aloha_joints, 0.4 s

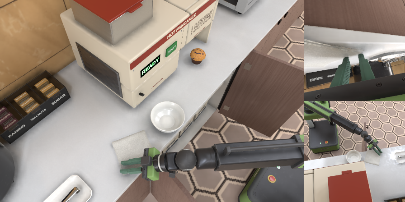R joints -46 264 -14 -29 16, 775 700 21, 69 54 -48, -62 79 0, 22. Torso joints 473. Camera 503 858 953, 36 -42 -84, -75 -66 1
[-0.797, 0.264, -0.241, -0.512, 0.272, 0.20, 0.473]

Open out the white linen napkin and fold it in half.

[-0.797, 0.267, -0.230, -0.533, 0.262, 0.02, 0.473]
